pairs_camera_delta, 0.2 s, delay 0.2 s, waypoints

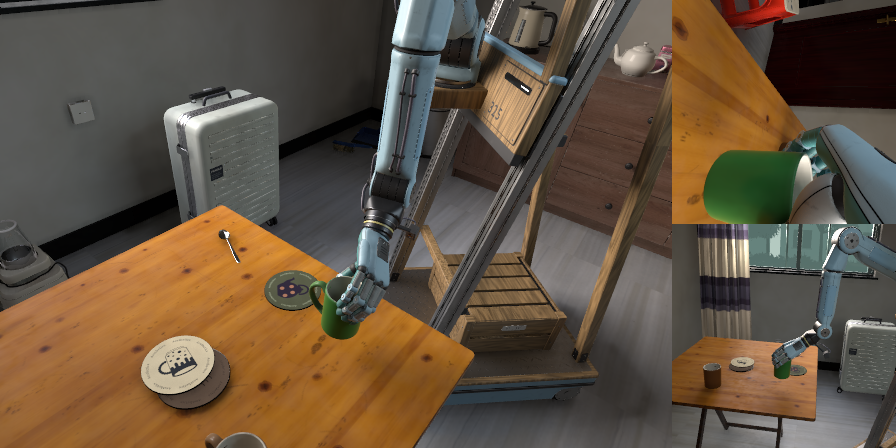R 16 144 814, -69 69 21, 34 57 -75, 70, tips 16 3 125, 21 89 125, 4 88 125, -13 84 122, -28 85 109. Camera 1338, 6 -82 -58

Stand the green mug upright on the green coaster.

position x=-65 y=-59 z=+76 rotation rx=+3.2 ry=-23.7 rz=-19.9 grip=-14 thumb thumb_x=-2 thumb_y=+30 thumb_z=-2 index index_x=-1 index_y=-19 index_z=-1 middle middle_x=+0 middle_y=-6 middle_z=-1 ring ring_x=+0 ring_y=-4 ring_z=+0 little little_x=+0 little_y=+1 little_z=+0
